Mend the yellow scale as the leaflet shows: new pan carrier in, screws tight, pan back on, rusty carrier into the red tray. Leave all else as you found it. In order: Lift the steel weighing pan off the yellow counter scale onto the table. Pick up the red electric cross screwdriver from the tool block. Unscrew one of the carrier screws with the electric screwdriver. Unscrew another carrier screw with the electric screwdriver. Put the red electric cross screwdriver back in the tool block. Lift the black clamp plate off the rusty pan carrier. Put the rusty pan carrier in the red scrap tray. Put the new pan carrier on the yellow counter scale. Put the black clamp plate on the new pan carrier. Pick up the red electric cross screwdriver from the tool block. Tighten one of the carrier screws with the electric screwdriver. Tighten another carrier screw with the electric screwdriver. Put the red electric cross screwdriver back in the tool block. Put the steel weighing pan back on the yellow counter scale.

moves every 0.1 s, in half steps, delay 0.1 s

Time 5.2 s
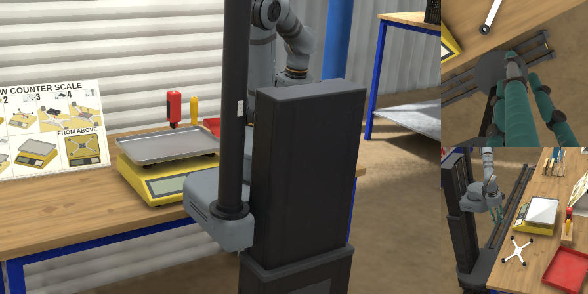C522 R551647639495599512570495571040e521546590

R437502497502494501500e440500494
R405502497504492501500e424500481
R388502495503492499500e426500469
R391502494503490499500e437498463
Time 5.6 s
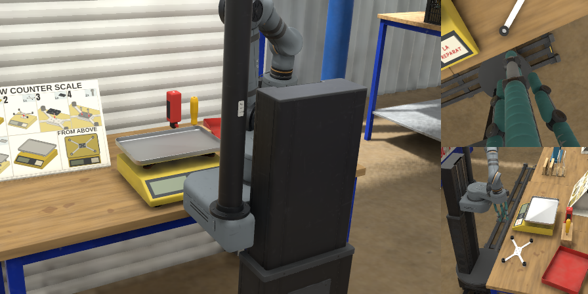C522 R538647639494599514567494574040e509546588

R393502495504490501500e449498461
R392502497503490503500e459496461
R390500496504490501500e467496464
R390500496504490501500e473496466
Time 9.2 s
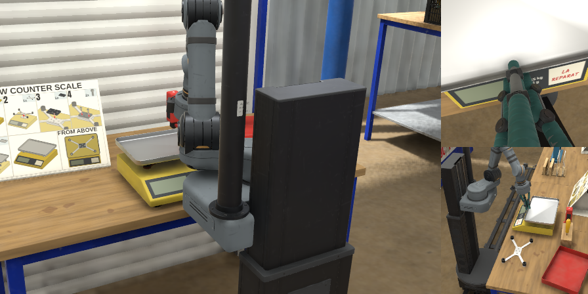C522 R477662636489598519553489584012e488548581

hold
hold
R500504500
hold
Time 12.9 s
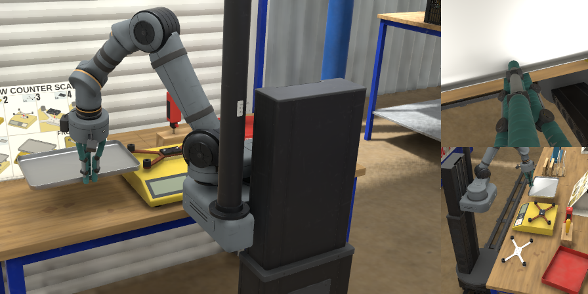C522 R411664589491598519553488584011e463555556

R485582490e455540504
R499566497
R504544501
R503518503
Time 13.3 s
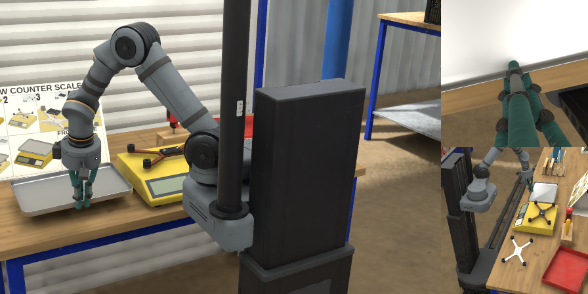C522 R408680587490598519552489585011e452563556

hold
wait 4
R499496502
hold
R499496502
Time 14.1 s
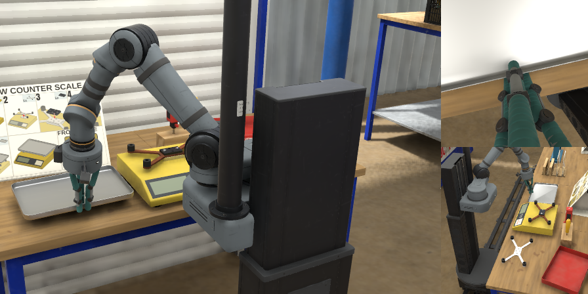C522 R408682587490598519552489585011e451565557

R499496502505500504500
hold
hold
R502498501502500501500
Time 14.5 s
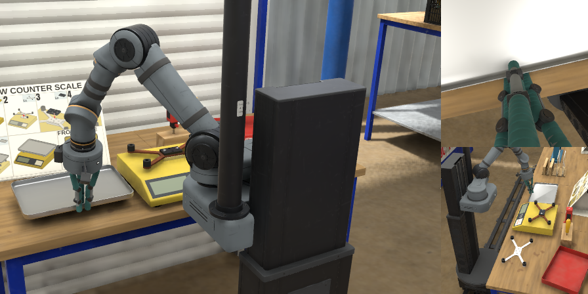C522 R408681587489597520552489585011e451565557

R502502501501500498500
R502506501
R500508500500500500500
R500506500499498502500
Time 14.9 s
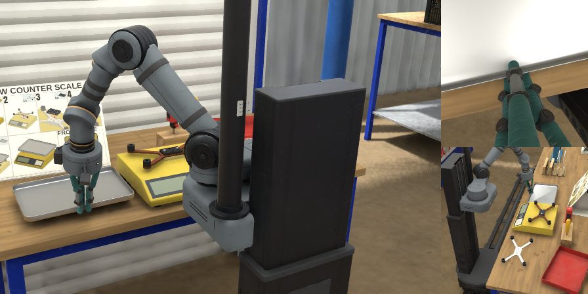C522 R408683587491598519552489585011e450565558

R500506500500500500500
R503504499500500500500
R500504500
R502502501
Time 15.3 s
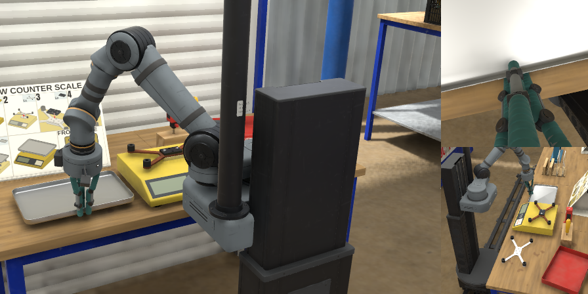C522 R408685587491598517552490585011e449566559

R500498500504500501500
R500498500502500501500
hold
hold
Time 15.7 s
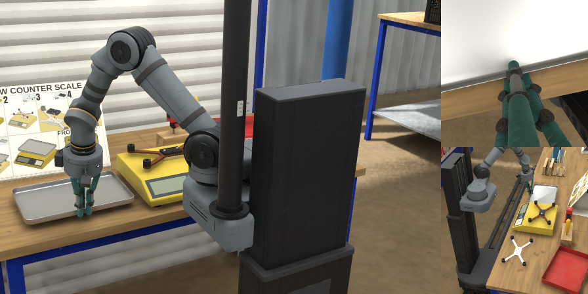C522 R408685587491598516551491585011e449566559

hold
hold
R500498500502500501522
R499500502501500498500
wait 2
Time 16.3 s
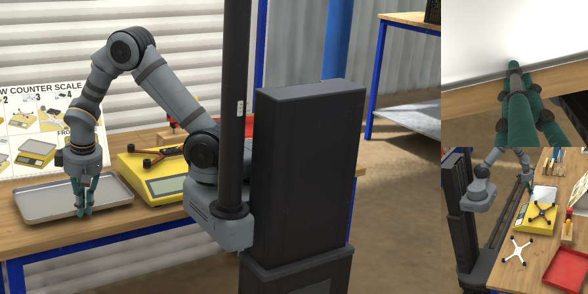C522 R408685587491598516551490585015e449567560

hold
hold
hold
hold
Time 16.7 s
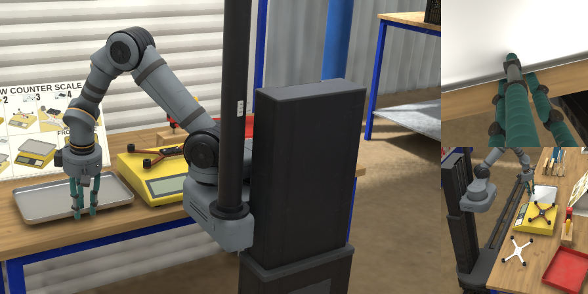C522 R408685587492598517551490585033e449567560

hold
hold
R501500498
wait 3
R500498500
R500488500e499486502
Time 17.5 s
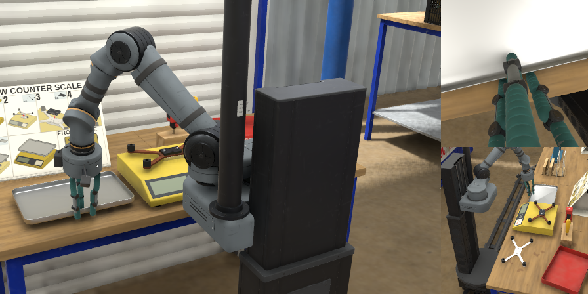C522 R408685587492598517551490585033e449567559

R500474500e499472502
R500460500e502462501
R501456498e505460498
R500460500e503464499
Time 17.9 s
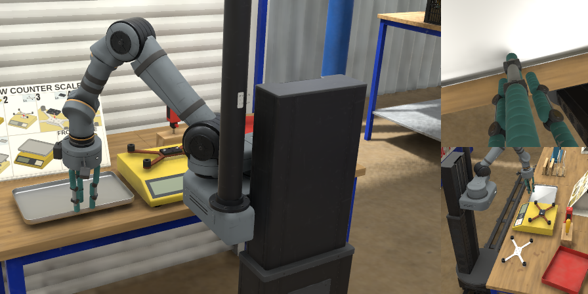C522 R409678587492598517551490585033e449561559

R500466500e497466501
R500466500e497466501
R500466500e500466500
R500466500e500468500
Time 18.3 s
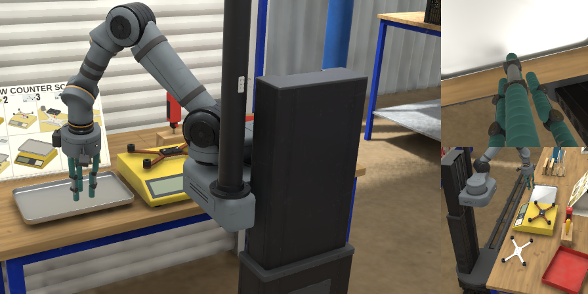C522 R408670587492598517551490585033e449553559

R500468500e500468500
R500468500e500468500
R500468500e500468500
R500468500e500468500
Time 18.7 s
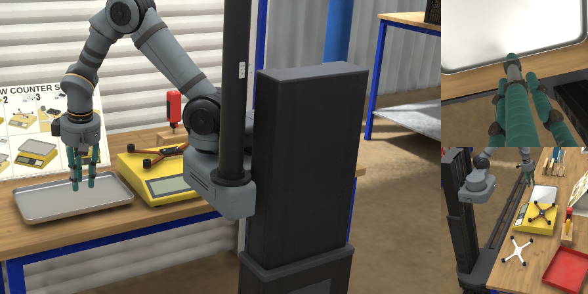C522 R409663587492598517551490585033e449546559

R500468500e498470499
R500466500e498466499
R500460500e499460502
R500464500e499464502
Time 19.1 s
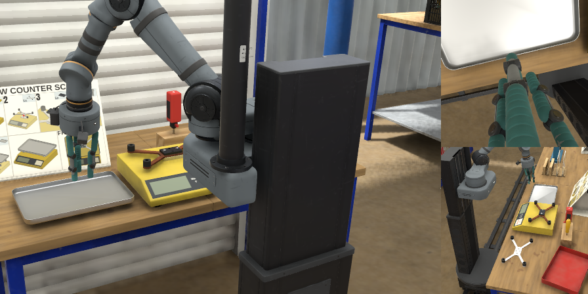C522 R409655587492598517551490585033e449538559

R499470502e500470500
R500478500e495474502
R501488498e493482502
Re496494500
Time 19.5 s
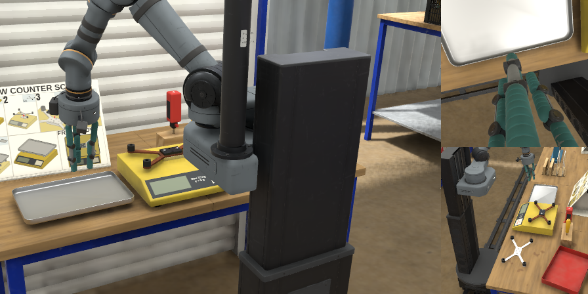C522 R409649587492598517551490585033e449531560

hold
hold
hold
R508494523498494499540
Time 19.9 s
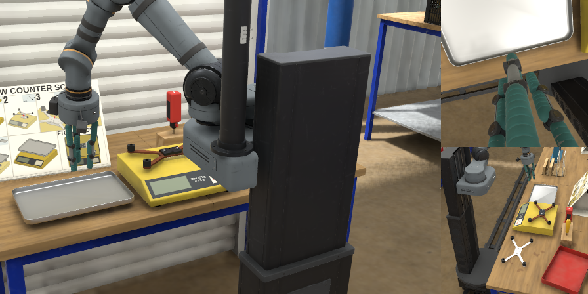C522 R408649587492598517551490585033e448530560

R519490546499488497540
R526484570499482497540
R531482585499476497540
R535480593498474495540
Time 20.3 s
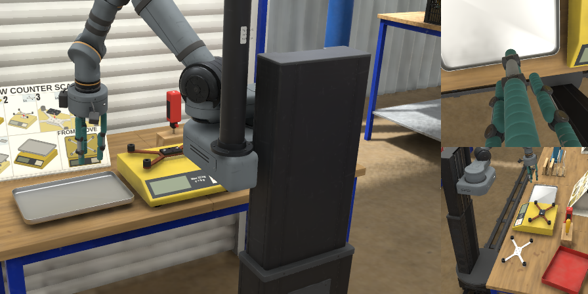C522 R413646598491598515542490590049e450528567

R537480594498474495500
R535480593500474496500
R537480592500474496500
R537478594498474495500e526498561
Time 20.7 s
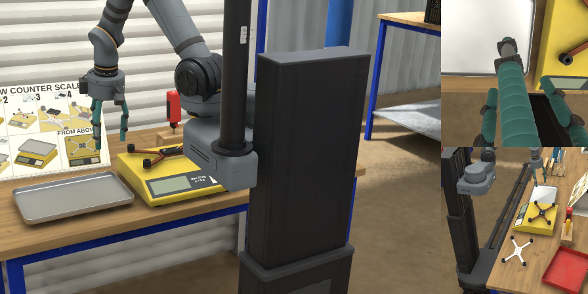C522 R421642619492599513522489597084e455525582

R536480595498474495500
R535480593500474496500
R537480594500474496500
R537480594500474496500
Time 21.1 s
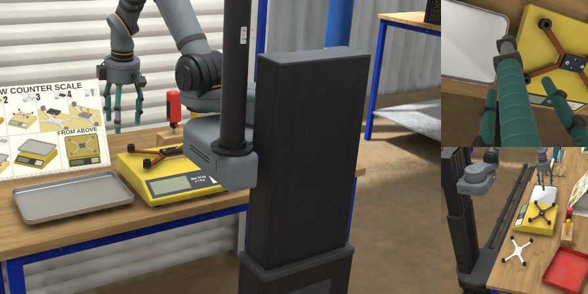C522 R429637639493599510502490599085e461524596

R537482594499474497500
R535480593499474497500
R536480595500474496500
R537480594501474496500
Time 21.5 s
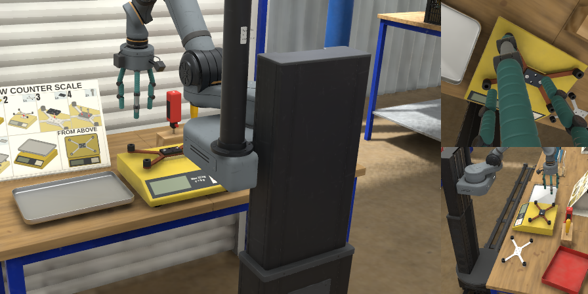C522 R437633660495600508482491598085e466526611

R535480593501476496500
R537480594500476496500
R537482594499474497500
R536482595499474497500
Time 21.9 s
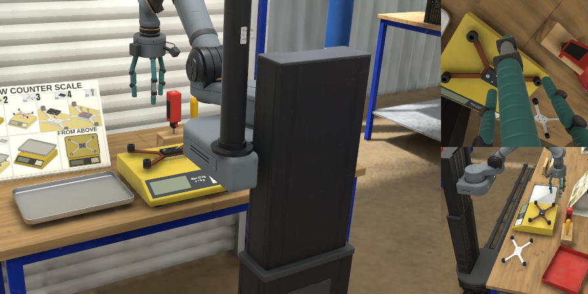C522 R446628681497600506463493593085e471530626

R536480595501474498500
R537480594501474496500
R535484593500476496500
R528498582499478497500
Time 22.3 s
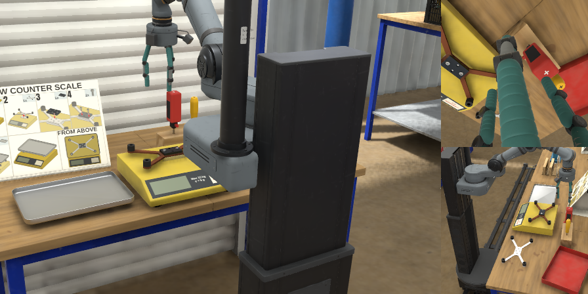C522 R454624701499600505445495583085e477538642

R525514570499482497500
R517524550499486497500
R509530527498492499500
R501526509
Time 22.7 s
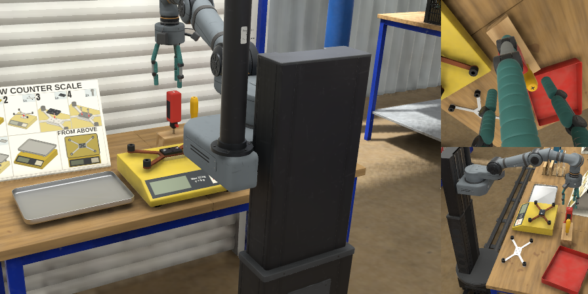C522 R459627714501600503435498576085e481556657

R499514504500500500500
R497502501
hold
hold
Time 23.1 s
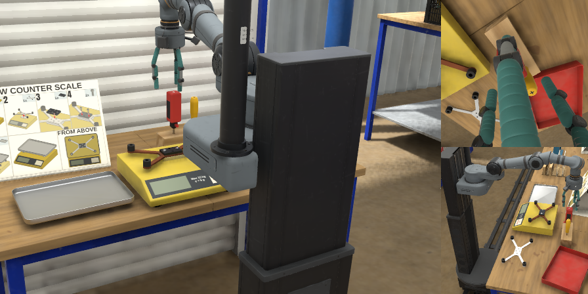C522 R459630715501600503434499575085e482561659

R504498495497498501500
R505500491497496503500
R506522496497496501500
R501550498
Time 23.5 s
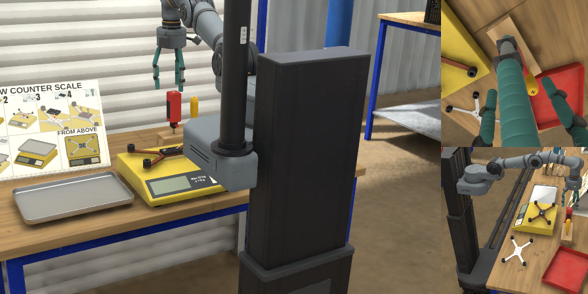C522 R460630714500600501433499574085e483559659

R498568499
R498570499
R500568500
R501568503
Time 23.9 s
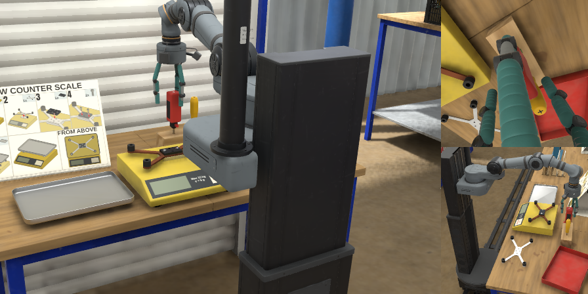C522 R460645714500600500432500574085e482562659

R499566502
R499564502
R497550501
R499532502
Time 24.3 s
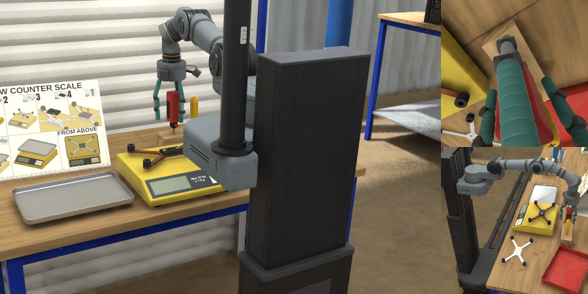C522 R460659714501600500432500574085e481569661

R502516501
hold
hold
R497498501500500500470
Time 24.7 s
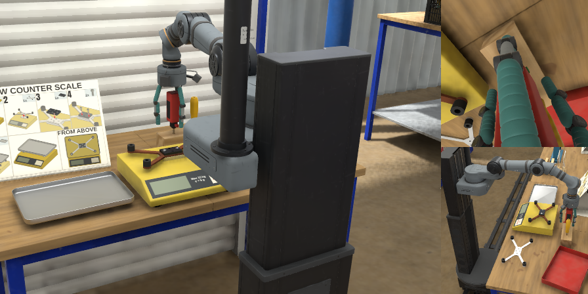C522 R460662714500600501433500574085e481572661

hold
hold
hold
hold
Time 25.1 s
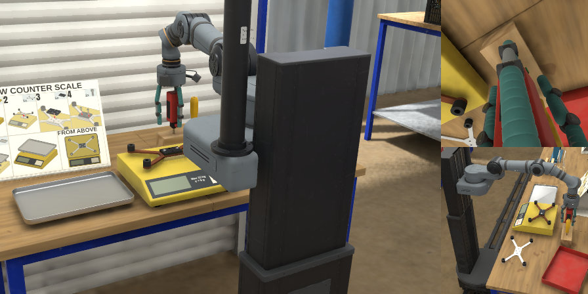C522 R460662714500600500433500574067e481572661

hold
hold
R499502497
R501502498500502500500
